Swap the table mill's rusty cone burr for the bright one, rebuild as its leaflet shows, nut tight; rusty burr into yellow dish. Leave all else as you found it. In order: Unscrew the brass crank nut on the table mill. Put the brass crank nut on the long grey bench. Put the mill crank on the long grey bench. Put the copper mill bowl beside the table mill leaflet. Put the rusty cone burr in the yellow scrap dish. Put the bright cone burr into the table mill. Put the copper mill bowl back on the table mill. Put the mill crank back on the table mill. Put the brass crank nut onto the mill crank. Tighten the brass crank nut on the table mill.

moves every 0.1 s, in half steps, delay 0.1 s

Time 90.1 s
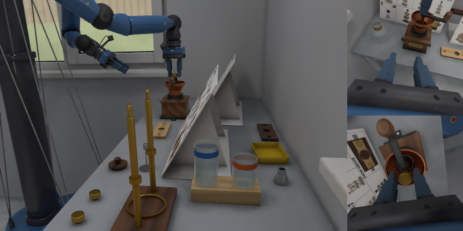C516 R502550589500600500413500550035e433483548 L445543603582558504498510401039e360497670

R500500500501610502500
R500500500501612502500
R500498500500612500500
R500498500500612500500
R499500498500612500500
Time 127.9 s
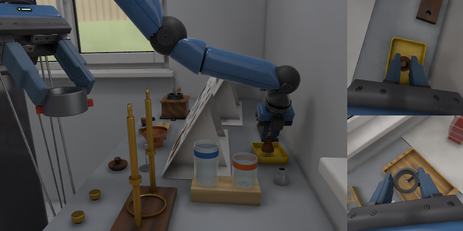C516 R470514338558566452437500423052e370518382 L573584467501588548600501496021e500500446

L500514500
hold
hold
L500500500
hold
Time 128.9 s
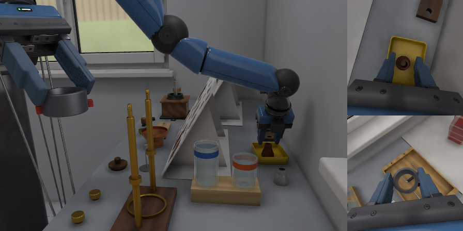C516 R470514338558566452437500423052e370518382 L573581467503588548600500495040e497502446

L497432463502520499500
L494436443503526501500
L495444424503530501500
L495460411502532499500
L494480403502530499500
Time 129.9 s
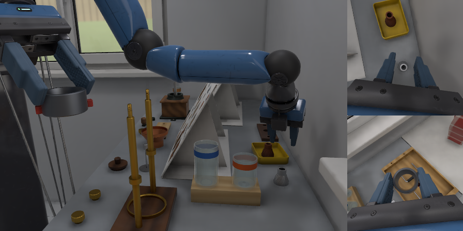C516 R470514338558566452437500423052e370518382 L571571427526586543585501447040e483508434

hold
L500498500499502498500
L498498501
hold
L500504500
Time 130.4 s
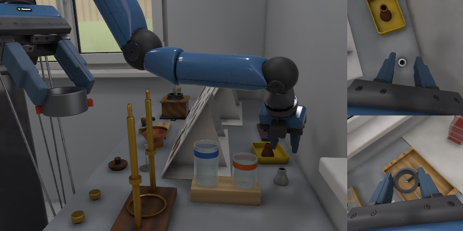C516 R469514338558566452437500423052e370518382 L570572426528586543584500445040e483508434

L499532504498498501500
L500560506
L501568504
L501560502
L498534501
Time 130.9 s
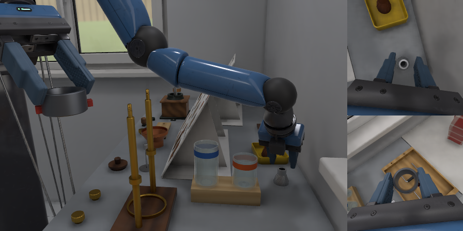C516 R470514338558566452437500423052e370518382 L571586427527586542584500446040e487506432

L500510500
hold
L498498501500500500460
hold
hold
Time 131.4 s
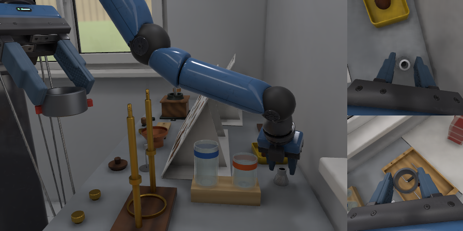C516 R469514338558566452437500423052e370518382 L570587427527586542584500446040e488505432

hold
hold
hold
hold
hold
L500484500
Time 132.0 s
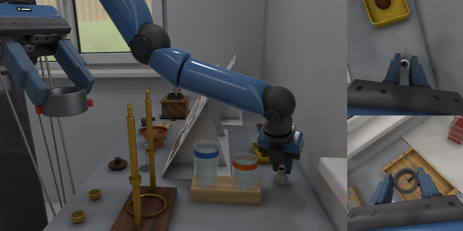C516 R469514338558566452437500423052e370518382 L570588427527586542584500446021e487505432

L499468498500504500500
L494444494500518500500
L486422488500532500500
L471412480500540500500
L459412471502544499500
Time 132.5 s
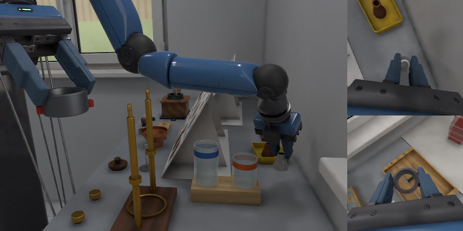C516 R470514338558566452437500423052e370518382 L567571424535587535571500429021e475512437

L448418462502546499500
L440424458500546500500
L435430454500548500500
L432434450500548500500
L427440448500548500500
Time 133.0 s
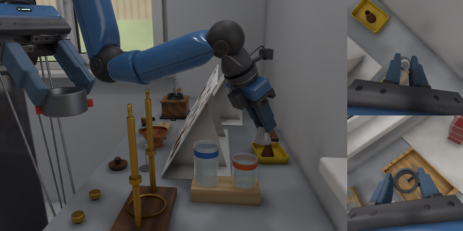C516 R470514338558566452437500423052e370518382 L550550412548586516533500406021e457518444

L424444447500548500500
L422446447500546500500
L420448446501546502500
L419452442501548502500
L416456441500548500500
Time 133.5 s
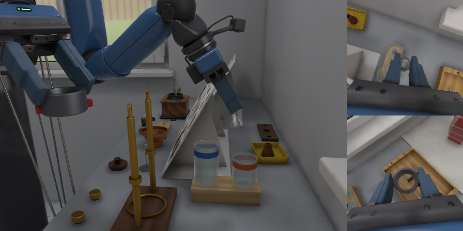C516 R469514338558566452437500423052e370518382 L529535397550586495489500401021e446519450

L414460441500548500500
L412462442498548501500
L418468448499544503500
L431476455501538502500
L457488470500524500500
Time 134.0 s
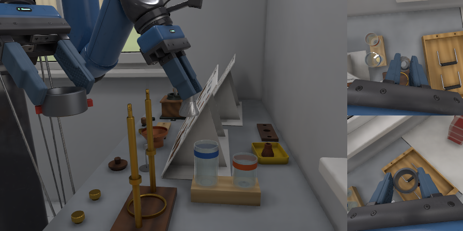C516 R469514338558566452437500423052e370518382 L506526383544586475449500414021e443519453

L481496487
hold
hold
L500500500
B499501501
B497503503
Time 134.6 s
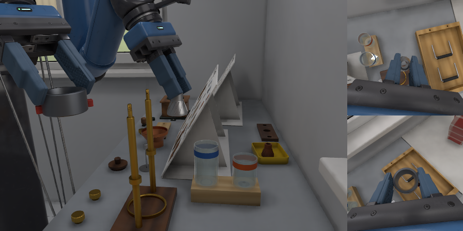C516 R470514338558566452437500423052e370518382 L504525382543586473446500416021e443519454

B494507506
B491510509
B488513512
B486516515
B483519518
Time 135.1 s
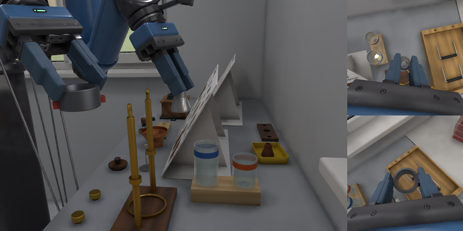C516 R474514348560566454439500421052e373518389 L507526392544586475449500414021e444519464

B481521520
B478523522
B476526525
B474528527
B472530529
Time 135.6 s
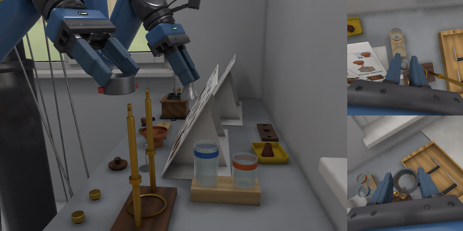C516 R483514373563566460446500416052e380518406 L512526420546586478457500410021e443519487

B471532531
B469534533
B467534534
B466535534
B466537535
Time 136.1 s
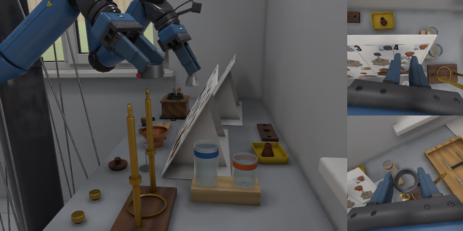C516 R493514410568566468457500410052e386518431 L516526460548586484468500405021e438519519

B465538537
B464538537
B464538537
B465538536
B465537536
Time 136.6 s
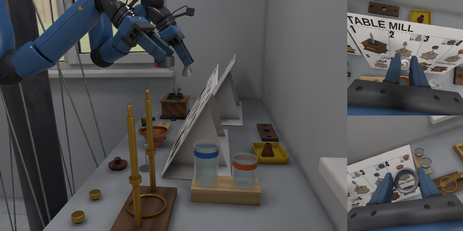C516 R498514454572566477470499404052e389518459 L514526507550586491482500402021e429519554

B465536536
B466536536
B467536534
B468534532
B470532531
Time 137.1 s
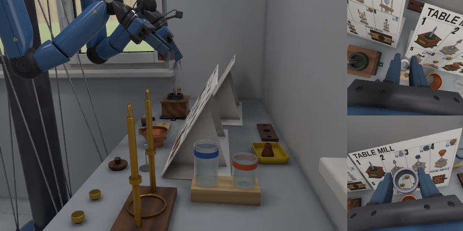C516 R497514496574566487484500401052e388518486 L505526550551586498495500400021e415519585

B472531530
B473529528
B475526526
B478524523
B480522521
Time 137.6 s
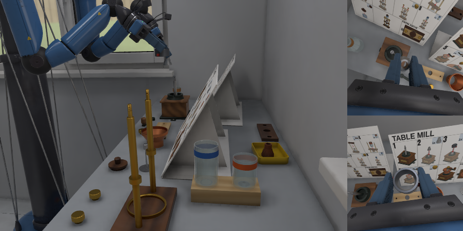C516 R492514529575566495494499400052e385518507 L494526584551586503506500400021e401519608

B482520519
B485517516
B488514513
B490511510
B493508507
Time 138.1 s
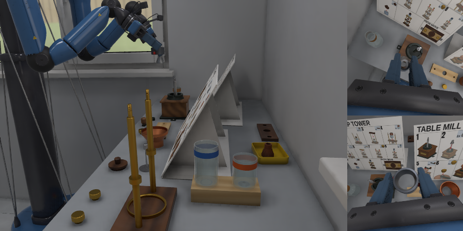C516 R487514548575566500501499400052e383518518 L486525604550586506513500401021e393519620

B496504504
hold
hold
hold
hold
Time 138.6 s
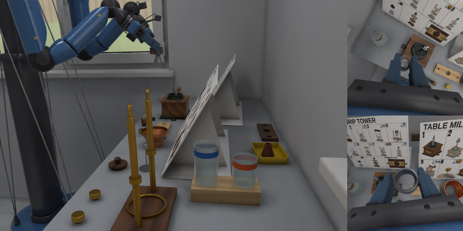C516 R486514551575566501502500400052e382518519 L485525606550586507514500401021e392519621

hold
L501500497
L524508478500502500500
L549518457500506500500
L567524441500508500500
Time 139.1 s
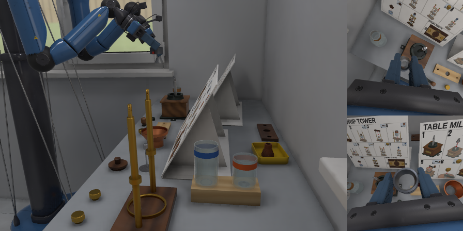C516 R486514551575566501502499400052e382518519 L488527603550586507512500401021e397519620

L572528435500508500500
L559530448498508501500
L539530464497506499500
L517526482
L503520495
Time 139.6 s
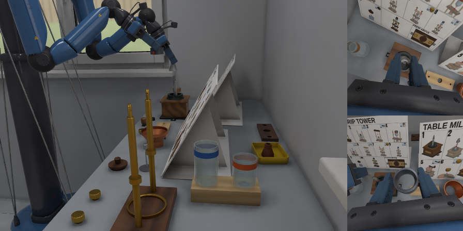C516 R487514551575566501502500400052e382518519 L504536589550587503506500400021e407518615

L498510501
hold
L500500500
hold
L500500500501500502500
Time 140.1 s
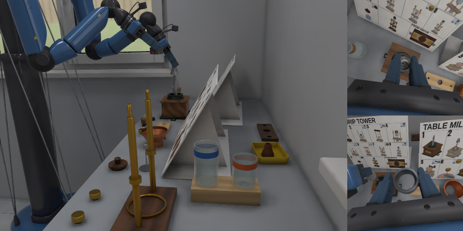C516 R486514551575566501502500400052e382518519 L504538589550586503506500400021e406518616

L500500500501500504500
L500504500501500504500
L499514498499500504500
L499522498
L500526500
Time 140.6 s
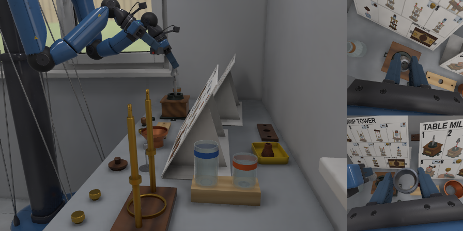C516 R486514551575566501502500400052e382518519 L504540589548588503506500400021e407518615

L498526501
L498526501
L500522500
L500512500
L498504501
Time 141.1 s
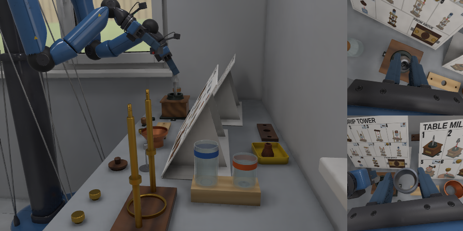C516 R486514551575566501502500400052e382518519 L504547589547588503506500400021e405518616

hold
hold
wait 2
L500522500
L500544500
L500556500
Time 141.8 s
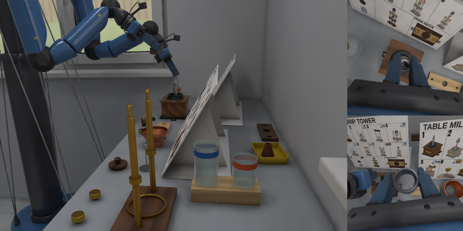C516 R486514551575566501502500400052e382518519 L504551589547588503506500400021e404518616

L500558500
L500550500
L500536500501500502519
L500518500
hold
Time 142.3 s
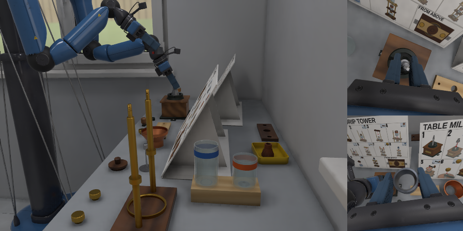C516 R486514551575566501502500400052e382518519 L504564589547588503506500400021e402518617

hold
L500500500
hold
L500496500
L500478500
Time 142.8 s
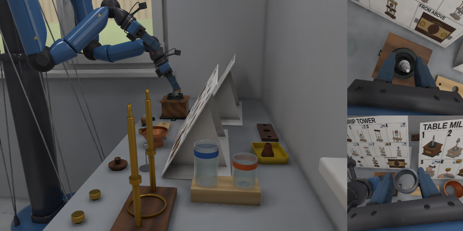C516 R486514551575566501502500400052e382518519 L504564589547588503506500400040e403518617

L497456499
L497440499
L498434501
L500444500
L496458501
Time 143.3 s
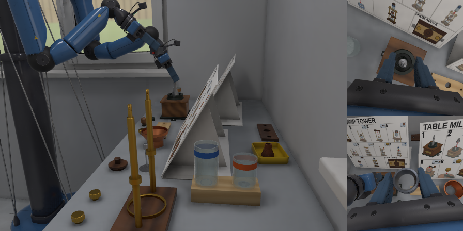C516 R486514551575566501502500400052e382518519 L504550589547588503506500400040e405518616

L479474507501500496500
L460490513502500493497
L435506519501498489500
R499500504 L416516525500496487500
R509512527500496500500 L408526527501496485500
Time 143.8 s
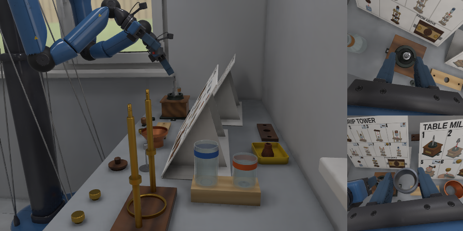C516 R487514551575566501502500400052e382518519 L493547592553585504507500400038e389519623

R521528552500492500500 L410536527501496485500
R533538569500490500500 L418550526501496485500
R536544581500490500500 L426560524502496487500
R537546585502488499500 L435570519502496487500
R537546583502488499500 L444576516501498485500
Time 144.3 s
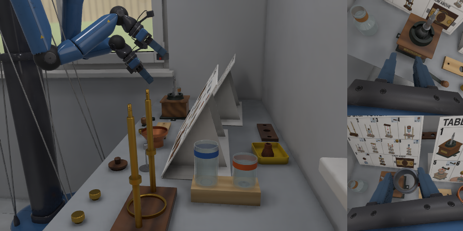C516 R494524568575566507509499400052e389517525 L470560599564577508511501401037e365512641

R536546581502488499500 L454570513500498487500
R533546578500488500500 L465556509499498492500
R526544563500490500500 L481532506501498496500
R519540546502492499500
R510532524 L499500498500500500500
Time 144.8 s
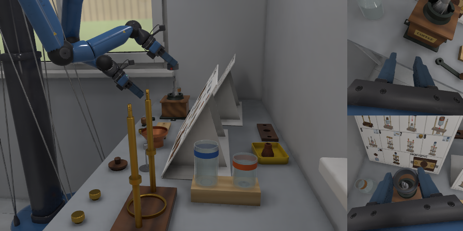C516 R503537588574566514519500402052e397514533 L461574602570571510513501401037e364509649

R502522506
R499510498
hold
hold
L501500502
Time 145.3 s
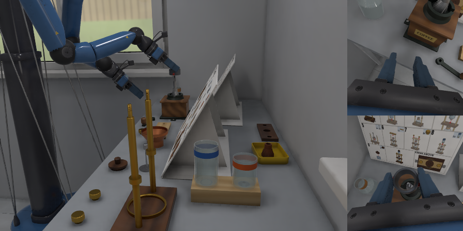C516 R504541590574566516521500402052e397514533 L461574602570571510513501401037e364510649

hold
R500502500
R500524500
R497548499
R497564499499498498500
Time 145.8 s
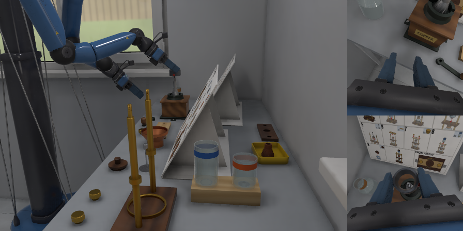C516 R504545590574566516520500402052e397514532 L461574602570571510513501401037e364510649

R500570500
R499566498
R497556499
R498540501
R498526501
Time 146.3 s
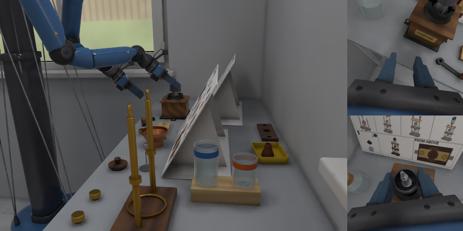C516 R504563589574566516521500402052e397514533 L461574602570571510513501401037e364510649

R498518501
R498520501
R500520500499500503500
hold
hold
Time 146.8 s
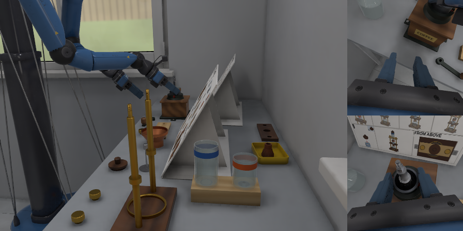C516 R504567589574566516521500402052e398514533 L461574602570571510513501401037e364509649

hold
R500502500500500500516
hold
hold
hold
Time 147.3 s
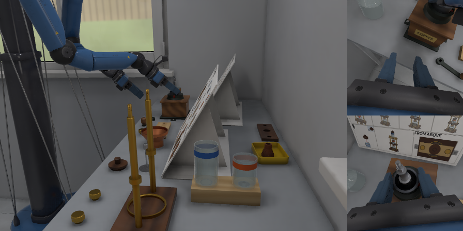C516 R504567589574565516521500402052e398514533 L461574602570571510513501401037e364510649

L500500500
hold
R500496500
R491480497
R477464495
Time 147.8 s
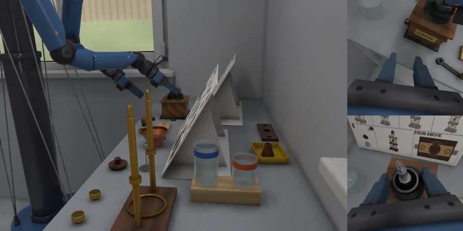C516 R503566589574566516521500402068e397514532 L461574602570571510513501401037e364510649

R468452493
R466446492
R468452493
R476464491500502500500
R481480473500506500500
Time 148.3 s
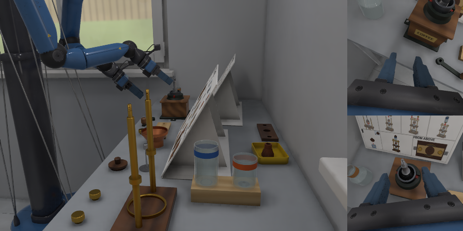C516 R495553587574566516521500402068e389517528 L461574602570571510513501401037e364510649

R480494450500510500460
R479504423500516500460
R477512402500520500460
R475518395500520500500
R474520393500520500500
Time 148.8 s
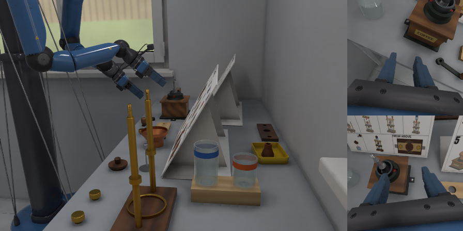C516 R488555565575566505506500400054e378519518 L461574602570571510513501401037e364510649

R476520392500522500469
R477520394500522500500
R477520394498522501500
R476520392498522501500
R476520392499522498500
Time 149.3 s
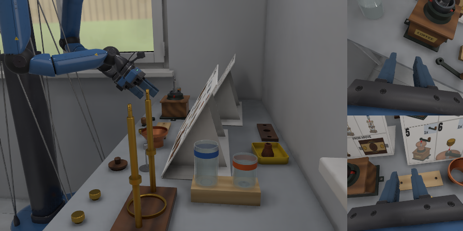C516 R481560535574566490486500401023e364518511 L461574602570571510513501401037e364510649

R476520392499522498500
R474522393498522501500
R475522395498522501500
R477520394500522500500
R477518394500520500500
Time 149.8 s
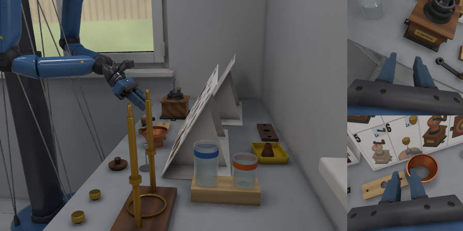C516 R474566505571566475466501406023e354517513 L461574602570571510513501401037e364510649

R477518407498518501500
R483514426498516501500
R491508459
R498502486
hold
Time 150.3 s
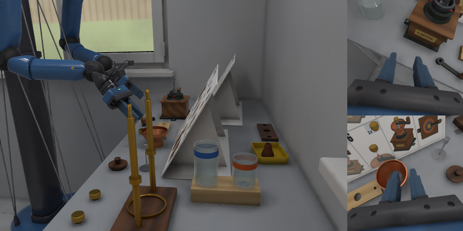C516 R470569489567566468457500410023e352516517 L461574602570571510513501401037e364510649

hold
R515512495499502498500 L501502470500508500500
R530528488 L501504437500518500500
R535540485 L503508417500524500500
R531546486 L504510406500528500500
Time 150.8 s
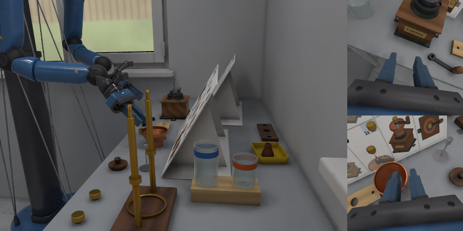C516 R475575487568566467456500410023e359518517 L461575590571570502502501400037e371512649

R525542488 L504508400498530501500
R518532490500500500478 L503508403498530501500
R509516495 L500508401498530501500
L499506406500528500500
L499506418500524500500
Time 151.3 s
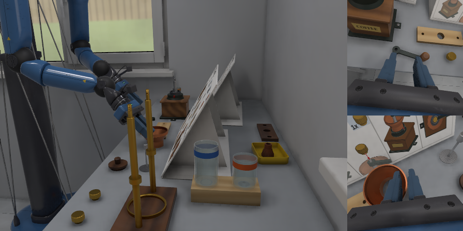C516 R480582485568566467456500410003e365519516 L461578563569570482474501403037e382516640

L501506437498520501500
L501502464
L499500490
hold
hold
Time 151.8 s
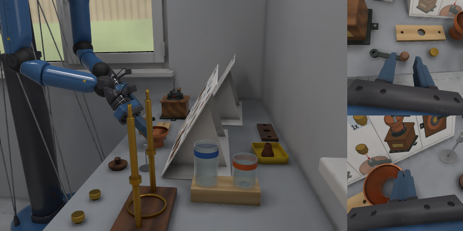C516 R480582485568566467456500410001e365519516 L461579554567570476466500406037e385517636

R500488500 L517526493
R501472504500498500500 L531554486501498502500
R507452521500494500500 L533560485
R513438540500490500500 L530552488500498500463
R517430560500486500500 L517530495
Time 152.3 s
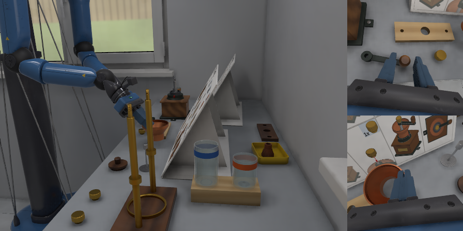C516 R481572490569566469460500408001e362518516 L468591551567571477467500406037e389519627

R521428573502484499500
R524430581502482499500 L499500503
R525434586499482498500
R525438586500482500500
R528440588502482499500
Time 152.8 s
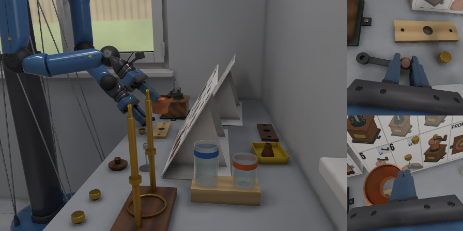C516 R487554512573566481475499403001e365519514 L469592551567571477467500405023e390519626

R529442590502482499500
R527444592500482500500
R526448595500482500500
R527452596502482499500
R528454596502484499500
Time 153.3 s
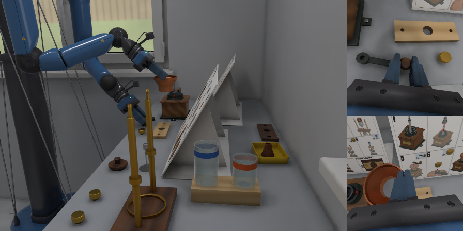C516 R495539538575566494492500400001e377519516 L469592551567571477467500405023e390519626

R529458598502484499500
R528462600502482499500
R528468600500482500500
R528474600500482500500
R525482599502482499500
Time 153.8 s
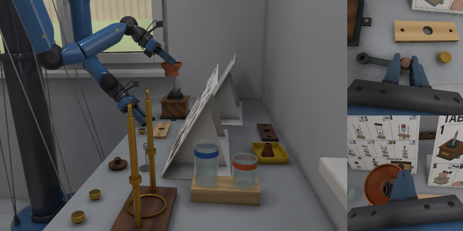C516 R503530565575566505508499400001e392516525 L469592551567571477467500405023e390519626

R519498578502486499500
R513510553500490500500
R507518527
R502518508502498499500
R499514498
